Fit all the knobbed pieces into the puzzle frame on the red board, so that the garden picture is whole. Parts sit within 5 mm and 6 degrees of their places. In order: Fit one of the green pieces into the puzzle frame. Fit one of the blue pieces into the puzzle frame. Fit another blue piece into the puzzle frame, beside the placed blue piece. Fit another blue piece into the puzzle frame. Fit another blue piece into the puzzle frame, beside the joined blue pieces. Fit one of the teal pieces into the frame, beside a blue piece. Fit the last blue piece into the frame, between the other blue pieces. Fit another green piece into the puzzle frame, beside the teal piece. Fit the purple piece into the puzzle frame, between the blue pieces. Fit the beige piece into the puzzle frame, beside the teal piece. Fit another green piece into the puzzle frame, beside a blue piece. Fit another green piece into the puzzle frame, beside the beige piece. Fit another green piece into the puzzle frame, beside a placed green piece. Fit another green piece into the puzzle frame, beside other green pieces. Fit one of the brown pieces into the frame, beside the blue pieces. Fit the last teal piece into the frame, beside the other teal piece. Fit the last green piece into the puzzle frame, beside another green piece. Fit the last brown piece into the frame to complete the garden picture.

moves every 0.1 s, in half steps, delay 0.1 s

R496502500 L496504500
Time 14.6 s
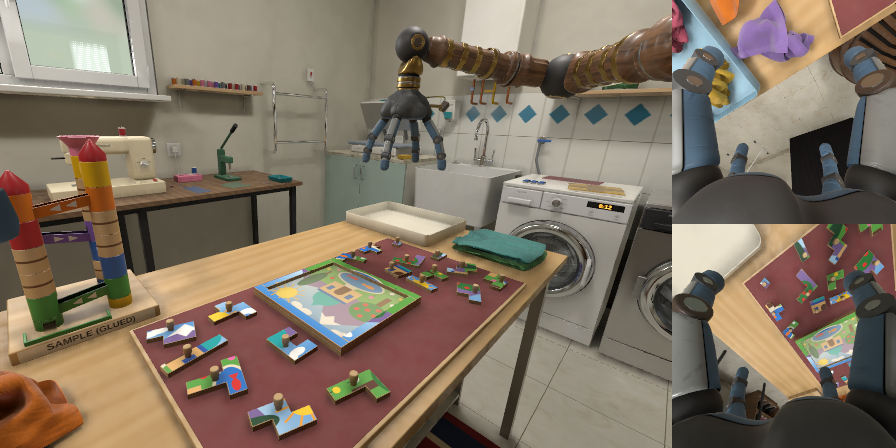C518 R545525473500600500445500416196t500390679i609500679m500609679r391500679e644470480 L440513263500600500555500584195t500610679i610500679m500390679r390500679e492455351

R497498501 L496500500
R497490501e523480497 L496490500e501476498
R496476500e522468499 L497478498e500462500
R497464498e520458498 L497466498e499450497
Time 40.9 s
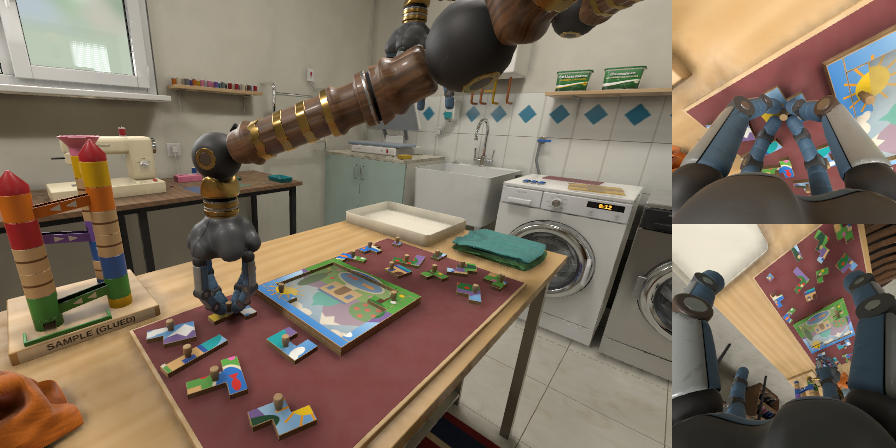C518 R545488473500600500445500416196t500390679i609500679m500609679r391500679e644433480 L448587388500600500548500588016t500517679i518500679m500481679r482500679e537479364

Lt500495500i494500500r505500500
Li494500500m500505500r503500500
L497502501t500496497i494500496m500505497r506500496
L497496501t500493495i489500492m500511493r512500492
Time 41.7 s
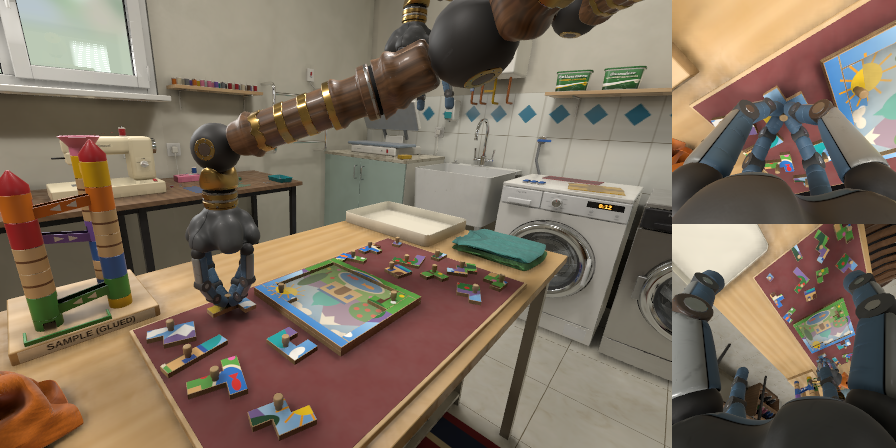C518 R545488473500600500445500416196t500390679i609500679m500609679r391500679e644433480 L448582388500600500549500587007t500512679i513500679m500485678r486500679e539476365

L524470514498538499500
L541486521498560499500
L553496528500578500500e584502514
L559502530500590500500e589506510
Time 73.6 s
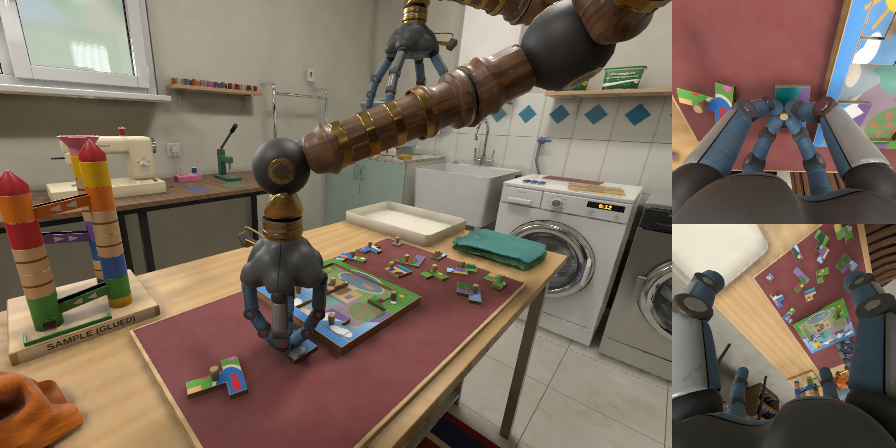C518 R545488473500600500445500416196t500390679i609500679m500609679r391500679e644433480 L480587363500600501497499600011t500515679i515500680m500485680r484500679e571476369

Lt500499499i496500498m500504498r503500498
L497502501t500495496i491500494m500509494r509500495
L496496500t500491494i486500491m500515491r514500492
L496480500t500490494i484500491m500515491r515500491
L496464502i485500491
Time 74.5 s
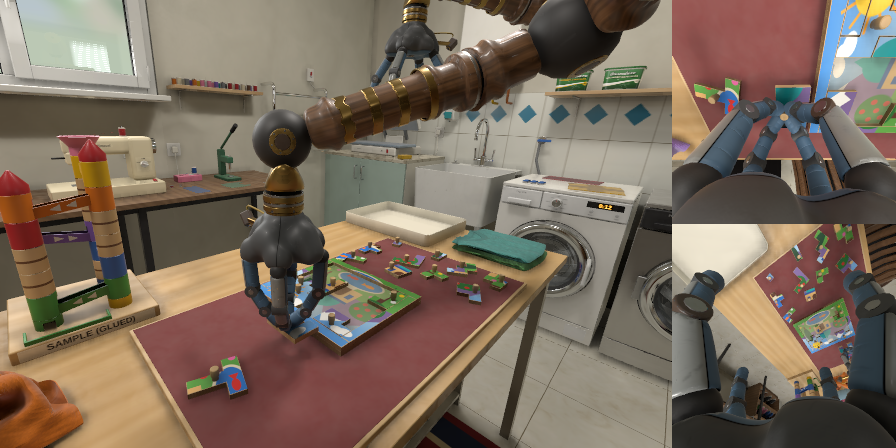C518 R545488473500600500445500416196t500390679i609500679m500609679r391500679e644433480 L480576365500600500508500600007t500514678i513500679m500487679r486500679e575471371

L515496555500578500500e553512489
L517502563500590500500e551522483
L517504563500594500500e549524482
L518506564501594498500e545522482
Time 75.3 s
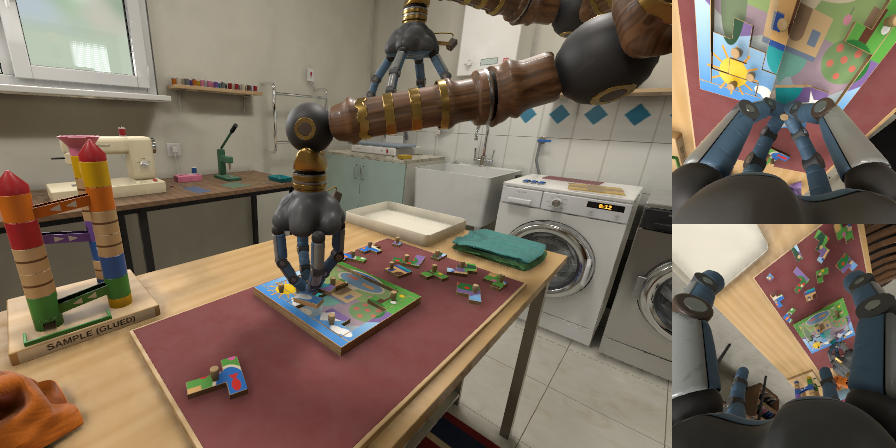C518 R545488473500600500445500416196t500390679i609500679m500609679r391500679e643433480 L489575390500600499598501518007t500514678i513500679m500487679r486500679e583482365

L502524520503528499500
L498528508503510499500
L497526501
L497522501500500500500
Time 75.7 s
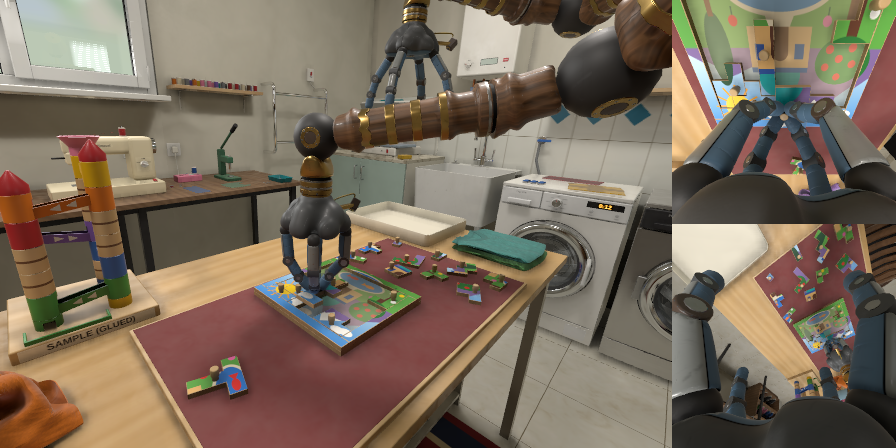C518 R545488473500600500445500416196t500390679i609500679m500609679r391500679e643433480 L490579394500600500600500499007t500514678i513500679m500487679r486500679e582485363

L497516501
L497510501
hold
hold
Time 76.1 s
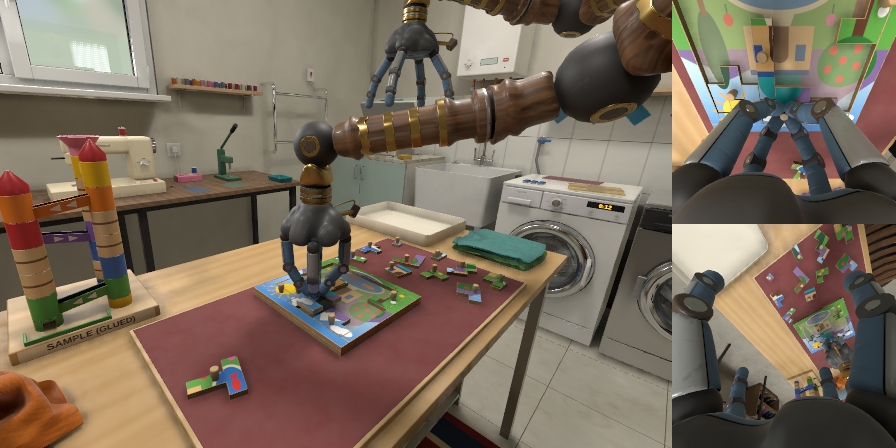C518 R545488473500600500445500416196t500390679i609500679m500609679r391500679e643433480 L490582394500600500600500499007t500514678i513500679m500487679r486500679e582486362

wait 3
L496504500
L495506501500502500500
L495506501
L496506500
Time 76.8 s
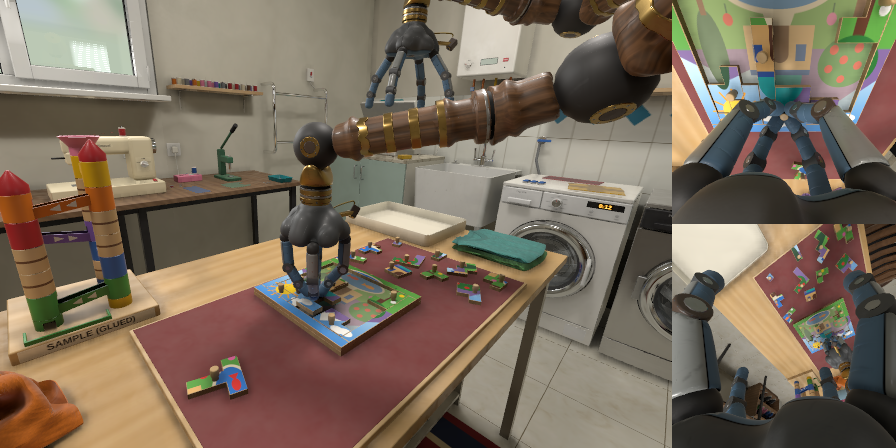C518 R545488473500600500445500416196t500390679i609500679m500609679r391500679e643433480 L490582394500600500600500498007t500514678i513500679m500487679r486500679e582487362

L497508501
L497510501
L497512501
L496514500
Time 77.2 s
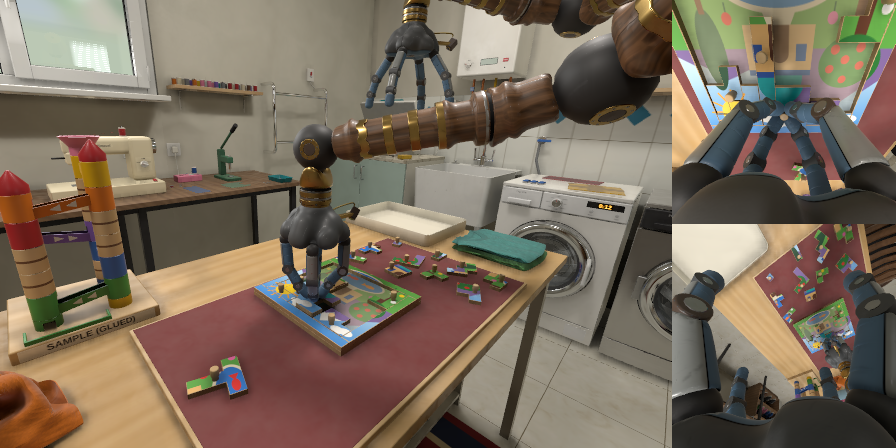C518 R545488473500600500445500416196t500390679i609500679m500609679r391500679e643433480 L490583394500600500600500498007t500514678i513500679m500487679r486500679e581487362

L495514501
L496512502
L497510501
hold
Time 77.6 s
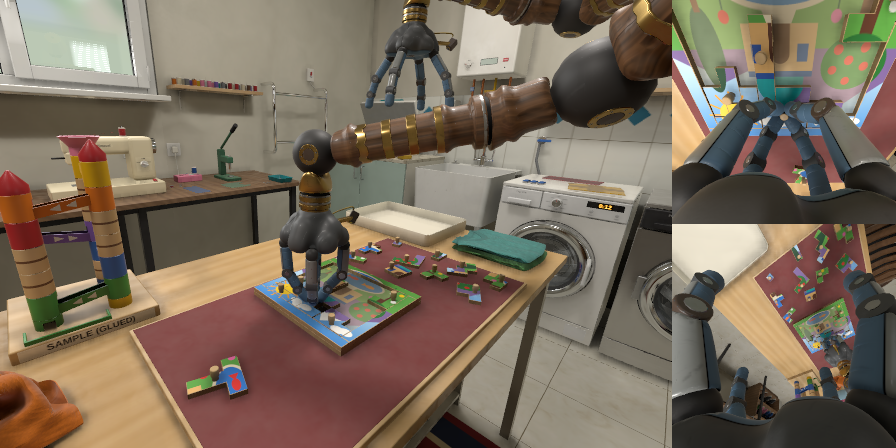C518 R545488473500600500445500416196t500390679i609500679m500609679r391500679e643433480 L490585394500600500600500498007t500514678i513500679m500487679r486500679e580488362

hold
L497504501t500495497i493500496m500508496r507500496
Lt500501500i499500500m500501500r501500500
Li501500500m500499500r499500500
L497504501t500501500i501500500m500498500r498500500
Lt500502499i502500499m500498499r498500499
L497502501t500503499i503500499m500497499r497500499
L497496501t500505500i506500500m500494500r495500500
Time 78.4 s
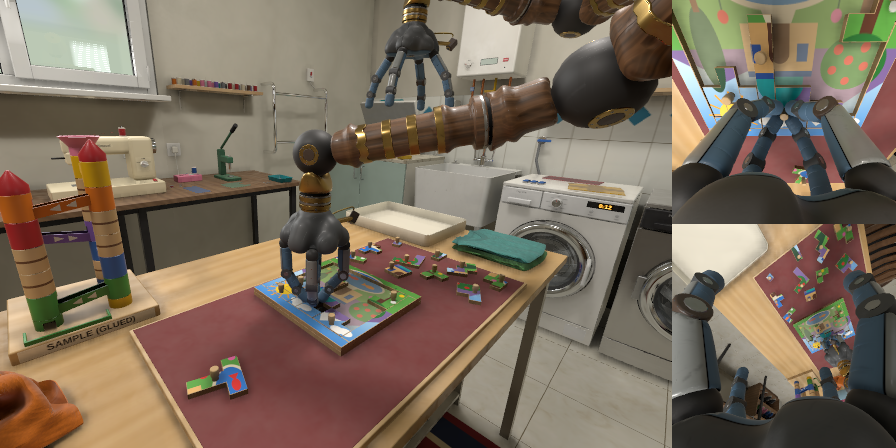C518 R545488473500600500445500416196t500390679i609500679m500609679r391500679e643433480 L490585394500600500600500498013t500516678i516500679m500484679r484500678e581488362

L497488501t500503501i505500500m500495500
L494480499501502498500t500502501e532482505
L491474492e531480506
L479476472500504500500e524490502
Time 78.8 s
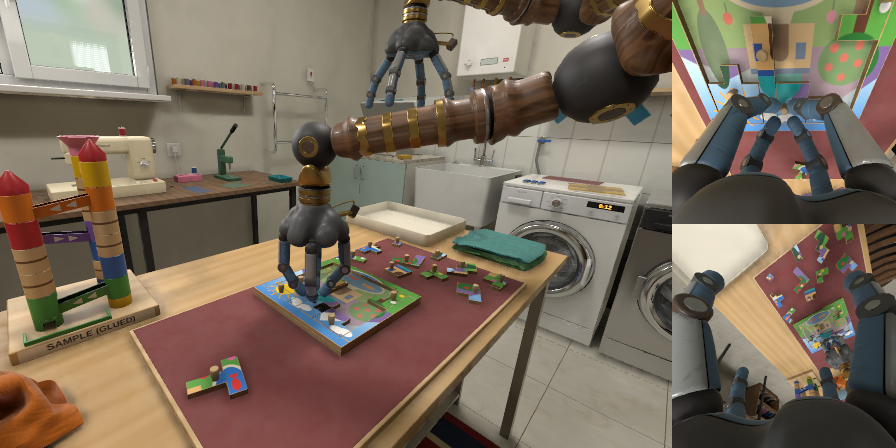C518 R545488473500600500445500416196t500390679i609500679m500609679r391500679e643433480 L489581394500600501600500497021t500520679i521500679m500479679r479500679e581487362

L464484451500508500500
L443494423500512500500
L431500400498516499500
L424504389498518499500e476526486
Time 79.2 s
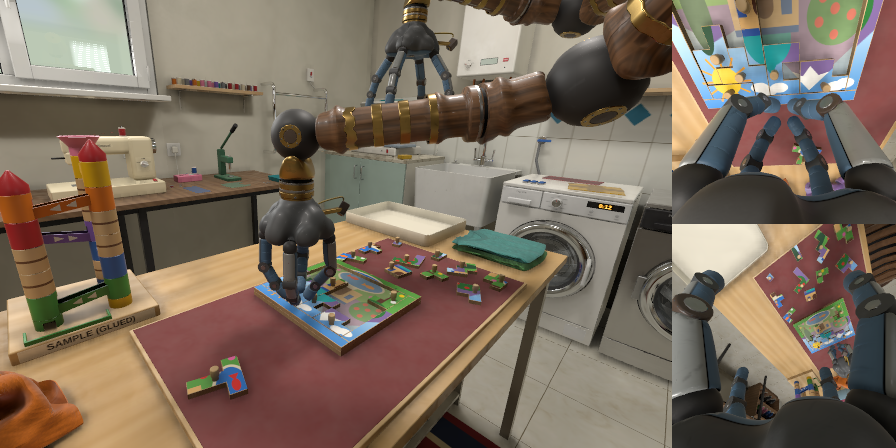C518 R545488473500600500445500416196t500390679i609500679m500609679r391500679e643433480 L481577380500600500599500490022t500521679i521500679m500479679r479500679e578488362

L422504390500518500500e469524486
L426506392500516500500e464530482
L428506396500516500500e462530478
L442514413500514500500e469526477
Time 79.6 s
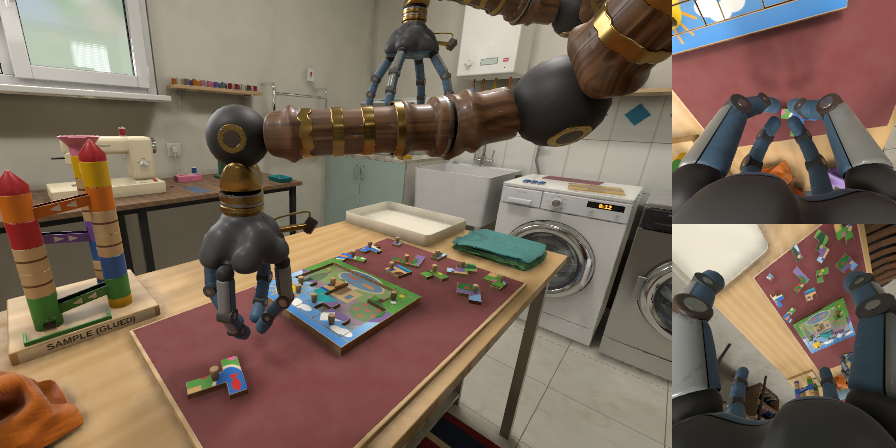C518 R545488473500600500445500416196t500390679i609500679m500609679r391500679e644433480 L464577355500600500597500476022t500521679i521500679m500479679r479500679e566494358

L455522437500510500500e483524481
L475532467e501520487
L489536487e515514490
L494534499e521510491
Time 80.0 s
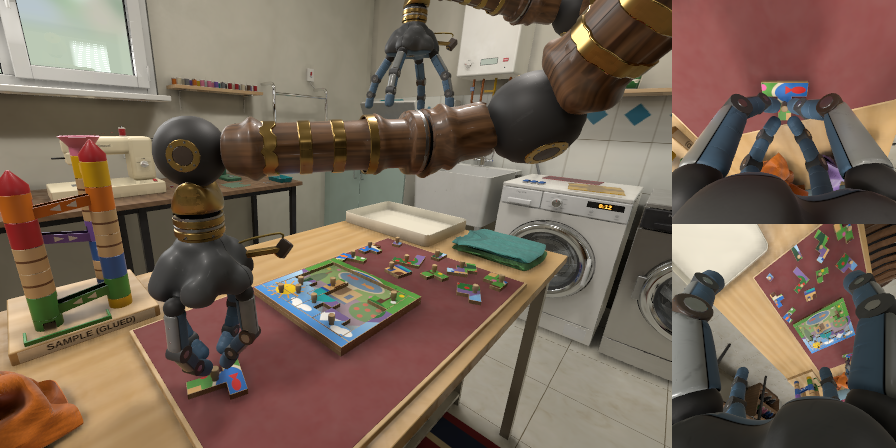C518 R545488472500600500445500416196t500390679i609500679m500609679r391500679e644433480 L457582344500600501595500470022t500521679i521500679m500479679r479500679e556500354

L496530500e522508494
L498522499e524506498
L497514501e525502501
hold
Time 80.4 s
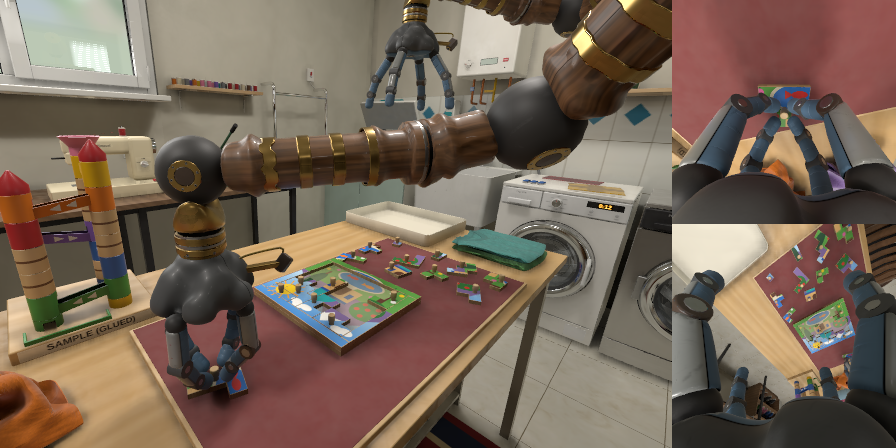C518 R545488473500600500445500416196t500390679i609500679m500609679r391500679e644433480 L457587343500600500595500470022t500521679i521500679m500479679r479500679e556502352

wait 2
L497506498t500495500i496500500m500504500r505500500
L495508497
Lt500495500i495500500m500505500r505500500
L496504500500502500500t500495500i495500500m500505500r505500500
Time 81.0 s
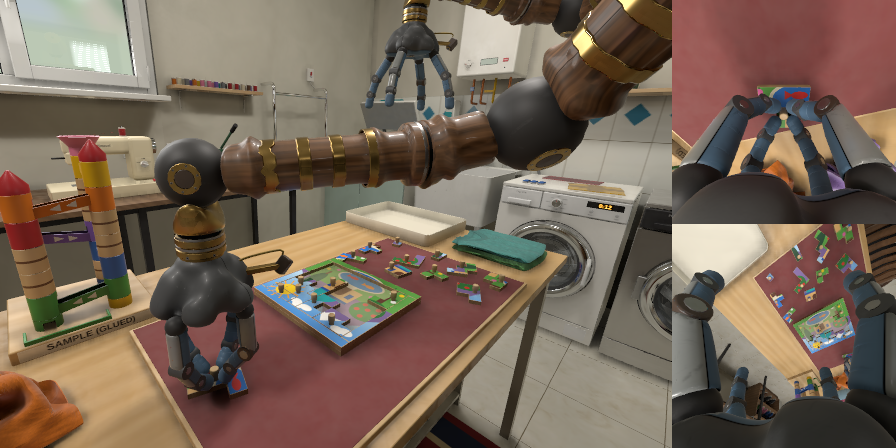C518 R545488473500600500445500416196t500390679i609500679m500609679r391500679e644433480 L457587343500600500595500470016t500517679i519500679m500482679r482500679e556502352

L497504501t500495500i495500500m500505500r505500500
Lt500499500i495500500m500503500r506500500
L497502501t500498498i497500498m500504498r503500498
L496496502t500494496i492500494m500509494r509500494
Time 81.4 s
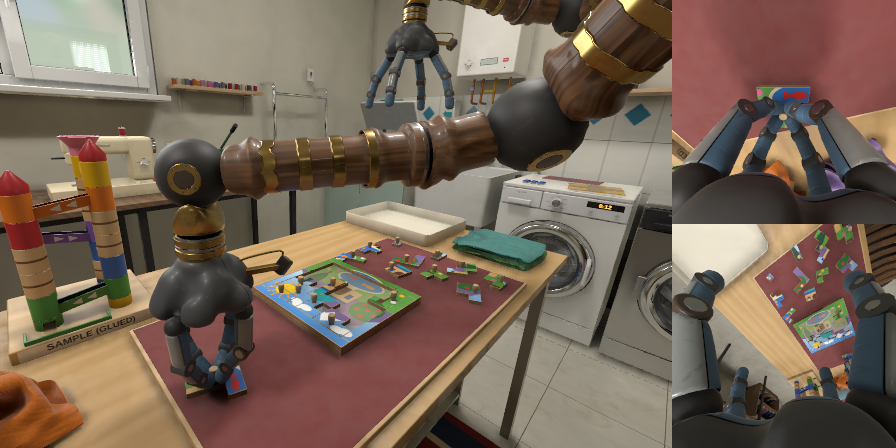C518 R545488473500600500445500416196t500390679i609500679m500609679r391500679e644433480 L457587343500600500595500469010t500514680i515500680m500484680r486500680e556502352

L496480502t500490494i486500491m500515491r514500491
L497466501t500489494i485500491m500515491r515500491
L502458508500498500500
L509458521
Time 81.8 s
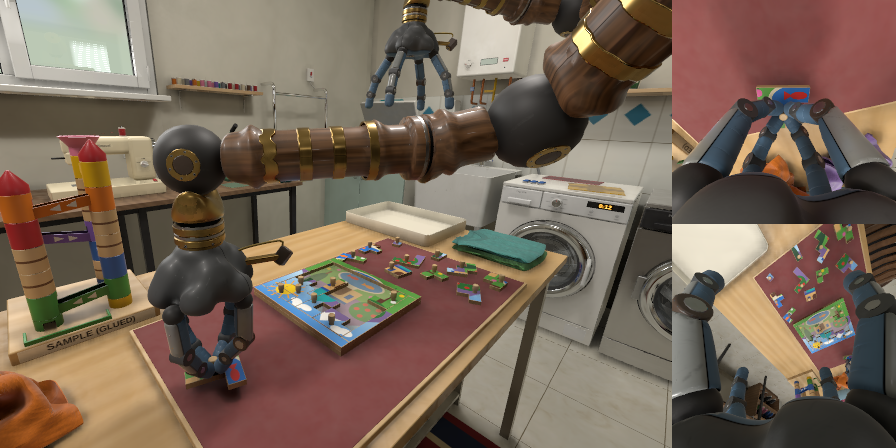C518 R545488473500600500445500416196t500390679i609500679m500609679r391500679e644433480 L457582343500600500595500469007t500513678i514500678m500486679r487500679e556501353

L525470549498496499500e549472526
L539484576498492499500e565468528
L551496599498490499500e577468524
L560502611499488497500e580468521
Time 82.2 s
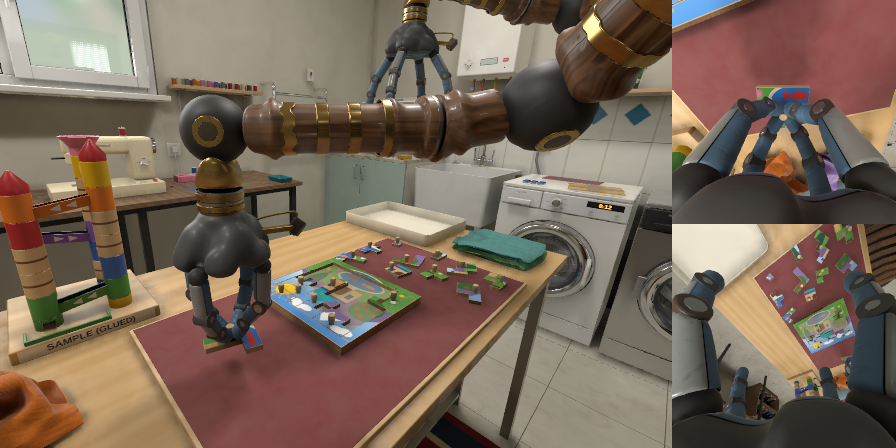C518 R545488473500600500445500416196t500390679i609500679m500609679r391500679e644433480 L462575354499600500596501473007t500512678i514500678m500486679r487500679e563495358

L563504615501488498500e580468518
L563504615500488500500e576468516
L562504617500488500500e571466513
L562504617501490498500e563468511
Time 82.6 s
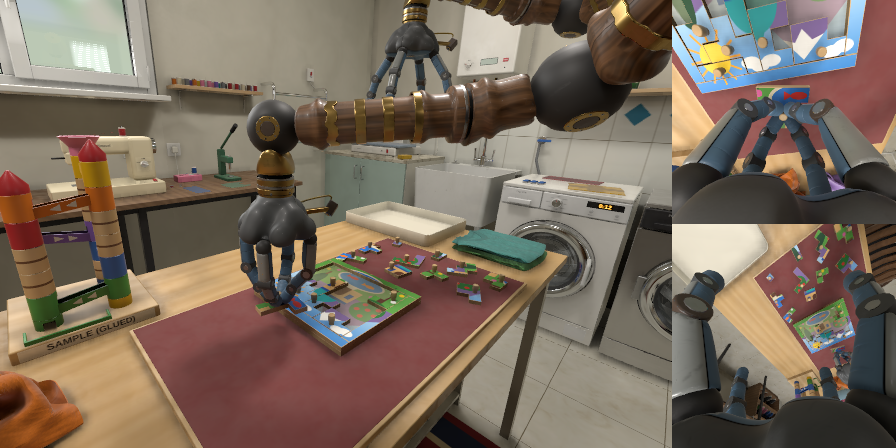C518 R545488473500600500445500416196t500390679i609500679m500609679r391500679e644433480 L477574379500600500598500482007t500512678i514500678m500486679r487500679e574489362

L562502617501490498500e557468510
L563504615501488498500e551470508
L561504614502488501500e546470508
L558506608502490501500e540474507
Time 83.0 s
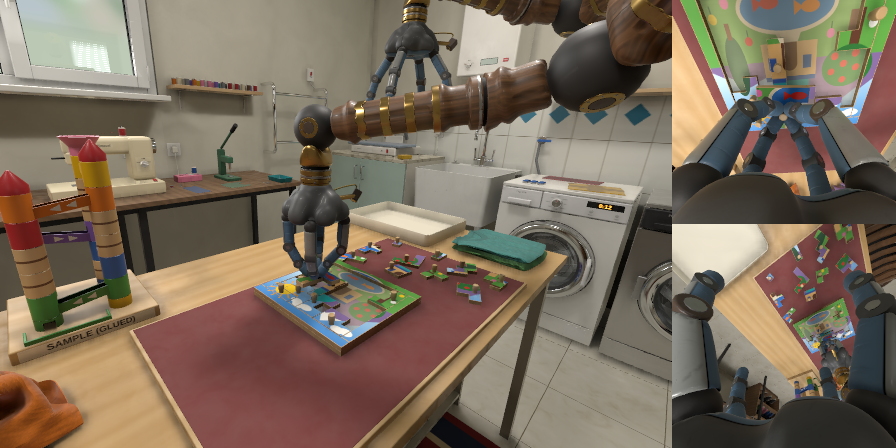C518 R545488473500600500445500416196t500390679i609500679m500609679r391500679e643433480 L493575408500600499600500492007t500512678i514500678m500486679r487500679e581481366

L547510590503492499500e530482504
L533516563501494498500e525490501
L517524535e523498497
L504528514503498499500
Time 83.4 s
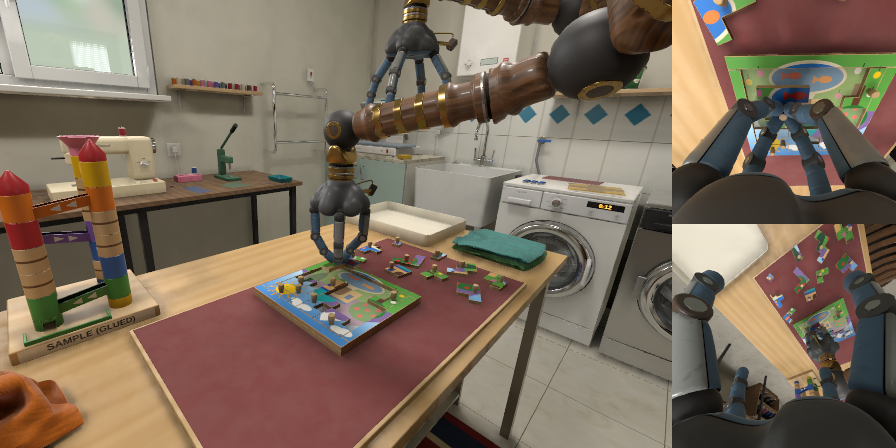C518 R545488473500600500445500416196t500390679i609500679m500609679r391500679e643433480 L504577425500600499600500498007t500512678i514500678m500486679r487500679e579479367

L498526503
L497524501
L497518501
hold
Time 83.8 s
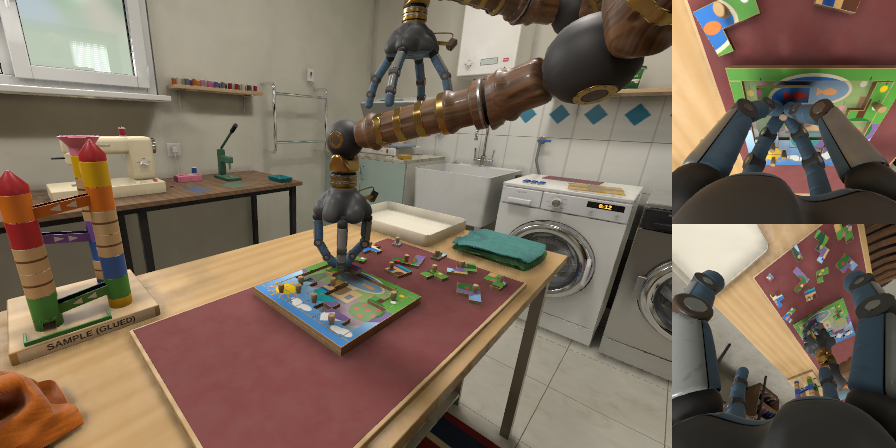C518 R545488472500600500445500416196t500390679i609500679m500609679r391500679e643433480 L504581426500600500600500499007t500512678i514500678m500486679r487500679e578481366

L496504502
hold
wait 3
L497506501
Lt500491495m501515491r515499491
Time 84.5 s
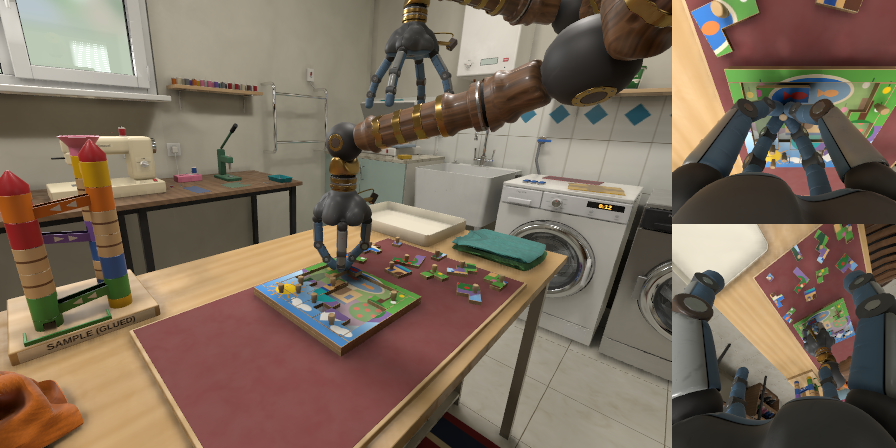C518 R545488473500600500445500416196t500390679i609500679m500609679r391500679e643433480 L504582426500600500600500499007t500512678i514500678m500486679r487500679e578481366

L497508501
L497512501
L497514501
L499514502
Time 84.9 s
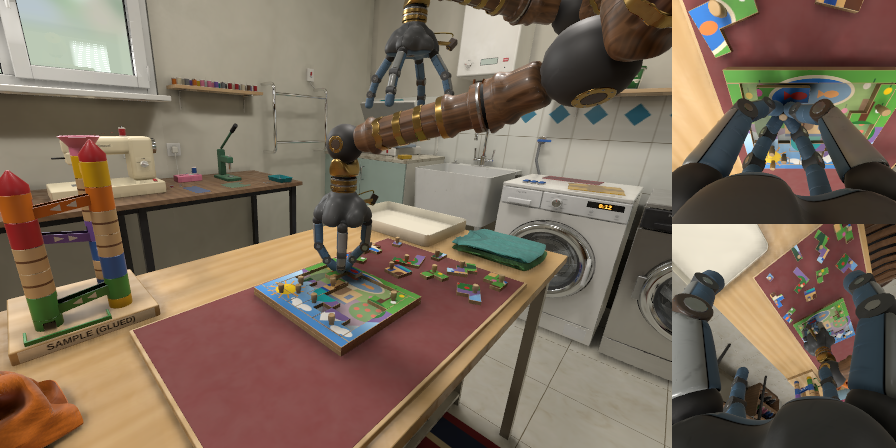C518 R545488473500600500445500416196t500390679i609500679m500609679r391500679e643433480 L504583426500600500600500499007t500512678i514500678m500486678r487500679e578482366

L499514502
L499514502
hold
L496506502
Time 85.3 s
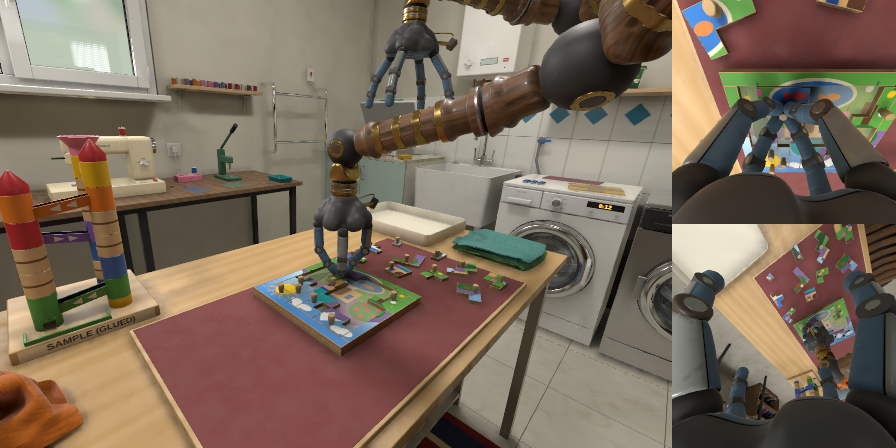C518 R545488473500600500445500416196t500390679i609500679m500609679r391500679e643433480 L504585426500600500600500499007t500512678i514500678m500486678r487500679e577483365

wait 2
Rt500505500i495500500m500495500r505500500 Lt500495497i492500496m500509495r508500495
R496506502500502500500t500510500i490500500m500490500r510500500 L497504501t500499500i499500500m500501500r501500500
R497514505500508500500t500511500i489500500m500489500r511500500 Lt500501500i501500500m500499500r499500500
R499524509500512500500t500509500i489500500m500489500r511500500 Lt500502500i501500500m500499500r499500500
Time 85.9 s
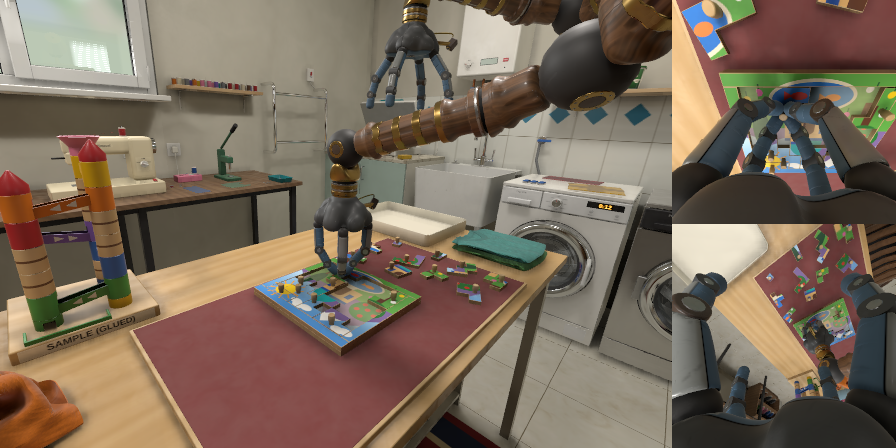C518 R545488473500600500445500417189t500396679i604500679m500604679r396500679e644433480 L504585426500600500600500499008t500513679i515500679m500485679r486500679e577483365

R500538512500514500500t500506500i489500500m500489500r511500500 Lt500502499i502500499m500498499r498500499
R501552514500518500500t500505500i489500500m500489500r511500500 L497502501t500503499i503500499m500498499r498500499
R500568516500520500500t500506500i489500500m500489500r511500500e539528493 L496486502t500505500i506500500m500495500r494500500
R500584516500520500500t500507500i489500500m500489500r511500500e537532492 L496464502i504500501
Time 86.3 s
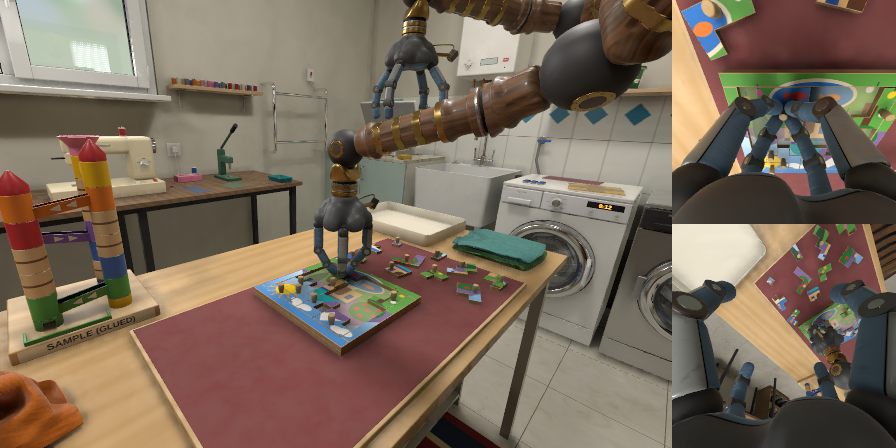C518 R546496475500600500435500424164t500406679i590500679m500590679r410500679e645438479 L505585426500600500600500499013t500516678i517500678m500483678r485500678e578483365

R501600514500518500500t500508500i489500500m500489500r511500500 L496434500t500503501m500497501e554464510
R501612514500518500500t500508500i489500500m500489500r511500500 L491408492e559452513
R503620515502520501500t500509500i489500500m500489500r511500500 L477400473e556454511
R503626515502520501500t500509500i489500500m500489500r511500500 L458406448e546462508
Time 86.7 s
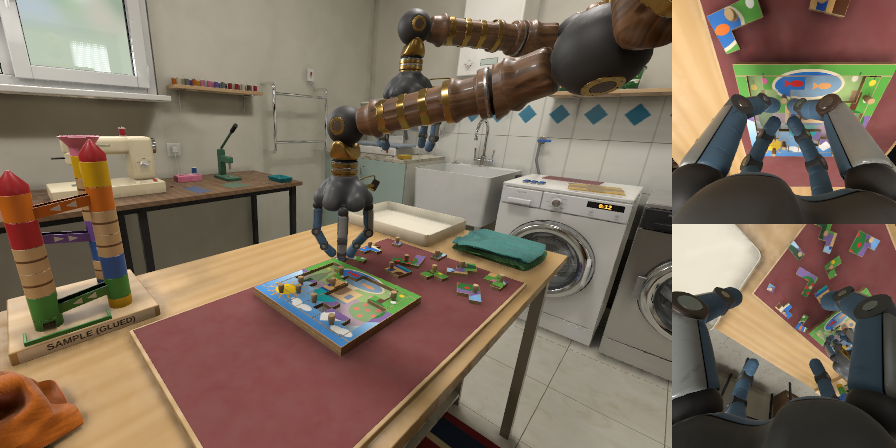C518 R547517479500600499425500434141t500416679i576500679m500576679r424500679e646449478 L504570425500600501600500499022t500520679i521500679m500479679r479500679e583476368

R501624514502520501500t500509500i488500500m500488500r512500500 L435428421e527476506
R498620515503520499500t500509500i488500500m500488500r512500500 L419454400e508490502
R500610516503518499500t500509500i488500500m500488500r512500500 L410480388e494504499
R501600514502518501500t500511500i487500500m500487500r513500500 L408496384e480512498
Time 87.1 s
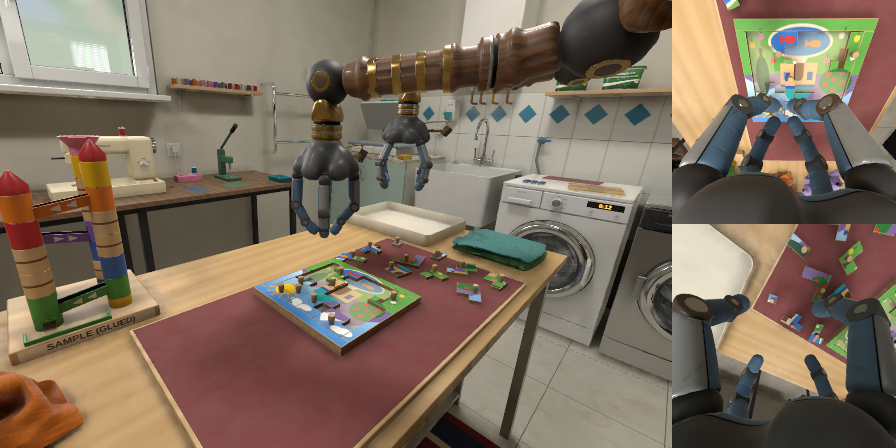C518 R548544482500600500415500447116t500427679i563500679m500563679r437500679e646463474 L492553409500600501600500498022t500520679i521500679m500479679r479500679e583471370

R503584515502520501500t500512500i487500500m500487500r513500500 L410504383e474516497
R503566515502520501500t500512500i487500500m500487500r513500500 L410504383e465516496
R502548517502520501500t500513500i487500500m500487500r513500500 L410504383e457518494
R503534515500520500500t500513499i487500499m500487499r513500499 L409504385e451518493
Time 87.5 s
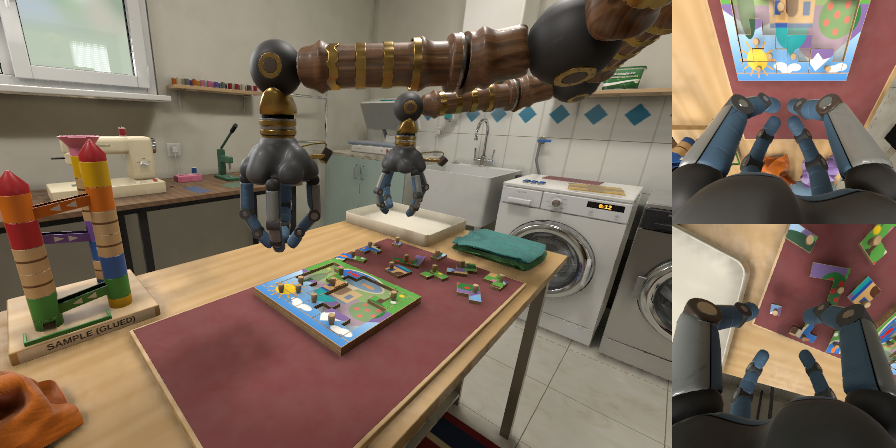C518 R549562485500600500409500460086t500442679i547500679m500547679r453500679e646473470 L473552383500600501600500498022t500520679i521500679m500479679r479500679e571475370

R503522515500518500500t500513499i487500499m500487499r513500499 L411504386e445516491
R501516514500516500500t500513500i487500500m500487500r513500500 L415506388e442514489
R499518513500514500500t500512500i488500500m500488500r512500500 L425504406e449510489
R499526509503512499500t500512500i489500500m500489500r511500500 L440504424e462508490
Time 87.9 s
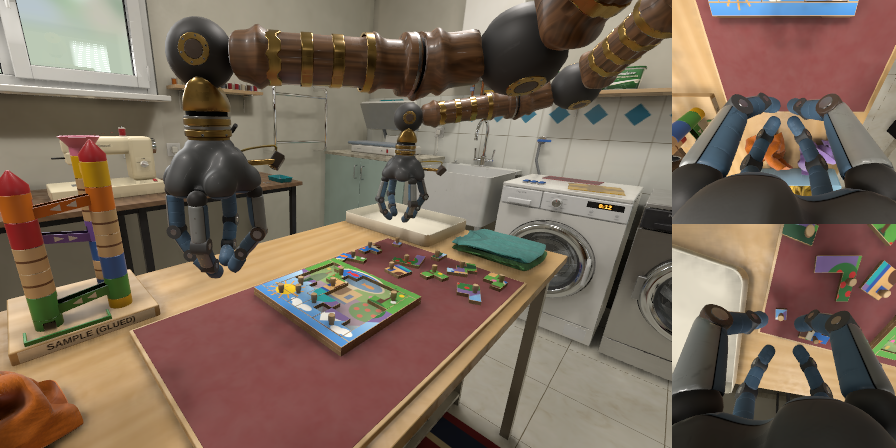C518 R550568489500600500404500473054t500458679i532500679m500532679r468500679e646477469 L454553358500600501600500498022t500520679i521500679m500479679r479500679e553479367

R500538504t500512500i494500500m500494500r506500500 L461504452
R499544502500502500500t500512500i496500500m500496500r504500500 L479504476
R496542502t500502499i495500498m500495498r505500498
R496536502t500508495i484500492m500484492r516500492
